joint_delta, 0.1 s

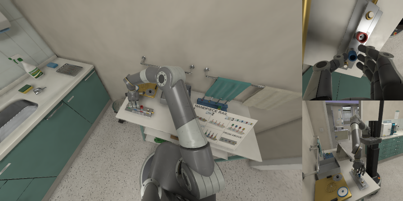R joints -34 59 27 79 -44 63 -153, 451 492 94, -8 -4 -100, -91 -39 9, 27, tips 0 -26 176, 30 23 178, 0 24 178, -30 24 178. Torso joints 845. Base. Camera 8 181 903, 54 19 -82, 33 -95 0

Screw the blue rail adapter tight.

R501499501501500500496501t500501500i500500500m500500500r500500500 B500500500
